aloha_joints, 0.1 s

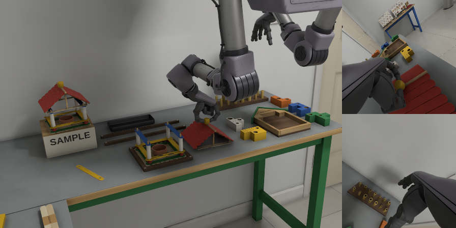R joints 14 -3 117 -3 -94 -1, 511 -259 317, 0 0 -100, 100 0 0, 96, tips 15 -12 123, 26 105 124, 5 106 125, -16 106 122, -40 102 103. L joints -9 -8 102 30 -94 -89, 314 127 74, 0 0 -100, 0 100 0, 8, tips 15 -28 108, 22 -59 110, 5 -45 63, -12 -42 56, -28 -40 51. Torso joints 638. Base. Camera -826 727 628, 86 -34 -37, -39 -92 -5
[-0.150, -0.133, 1.781, 0.516, -1.635, -1.556, 0.09, 0.015, -0.028, 0.108, 0.022, -0.059, 0.110, 0.005, -0.045, 0.063, -0.012, -0.042, 0.056, -0.028, -0.040, 0.051, 0.249, -0.051, 2.033, -0.047, -1.636, -0.023, 1.00, 0.015, -0.012, 0.123, 0.026, 0.105, 0.124, 0.005, 0.106, 0.125, -0.016, 0.106, 0.122, -0.040, 0.102, 0.103, 0.638, 0.000, 0.000, 0.000]

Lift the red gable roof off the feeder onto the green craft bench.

[-0.150, -0.132, 1.773, 0.517, -1.625, -1.561, 0.00, 0.017, -0.035, 0.106, 0.022, -0.052, 0.106, 0.005, -0.045, 0.063, -0.012, -0.043, 0.056, -0.027, -0.040, 0.051, 0.249, -0.050, 2.033, -0.046, -1.636, -0.022, 1.00, 0.015, -0.012, 0.123, 0.026, 0.105, 0.124, 0.005, 0.106, 0.125, -0.016, 0.106, 0.122, -0.040, 0.102, 0.103, 0.638, 0.000, 0.000, 0.000]
